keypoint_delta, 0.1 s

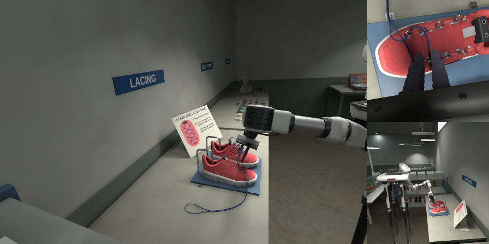R 255 513 855, -44 84 -30, -87 -31 39, 12. Base. Camera 639, -3 32 95, 100 9 0

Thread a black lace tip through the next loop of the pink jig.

R502502503498499498498499499 B500500500
